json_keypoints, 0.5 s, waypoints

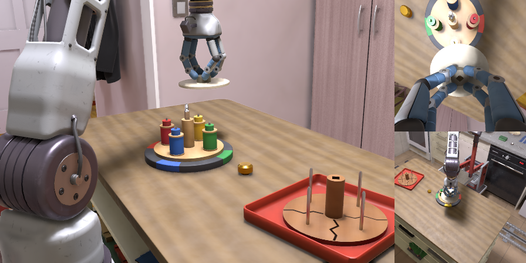R 756 333 181, 1 1 -100, -59 81 0, 11, tips 20 -13 145, 18 14 146, -18 13 145, -18 -15 146. Base. Camera 251 -664 373, 42 86 -30, 89 -44 -4
{"arm": {"points": [755.5, 332.3, 301.4, 765.5, 320.8, 181.4, 747.2, 345.9, 181.5], "thumb": [19.8, -13.3, 145.2], "index": [18.4, 13.7, 145.6], "middle": [-18.4, 13.2, 145.5], "ring": [-18.4, -14.8, 145.7]}, "base": [0.0, 0.0, 0.000]}

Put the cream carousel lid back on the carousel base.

{"arm": {"points": [675.4, 256.1, 295.4, 682.1, 248.9, 175.4, 670.0, 265.3, 175.4], "thumb": [18.6, -4.8, 141.7], "index": [18.4, 0.4, 139.9], "middle": [-18.4, 0.2, 139.5], "ring": [-18.4, -0.3, 139.7]}, "base": [0.0, -0.4, 0.000]}
